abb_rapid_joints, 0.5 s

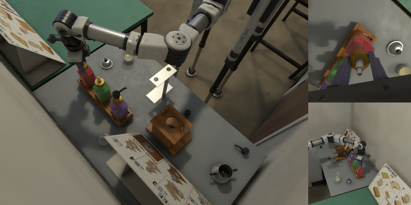R joints -17 96 86 77 85 95 164, 801 -221 162, 0 0 -100, -69 -72 -1, 35. Torso joints 629. Base. Camera 1008 329 899, -36 -27 -89, -69 72 6
MoveAbsJ [-17.1,96.0,86.1,77.0,85.3,95.1,163.6], vmax, fine, tool0;
g_MoveTo 35.2;
Set_torso [629.3];
Set_base [0.0,0.0,0.0];

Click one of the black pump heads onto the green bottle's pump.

MoveAbsJ [-17.1,96.4,85.9,76.9,85.0,95.5,164.0], vmax, fine, tool0;
g_MoveTo 46.2;
Set_base [0.0,0.1,0.0];
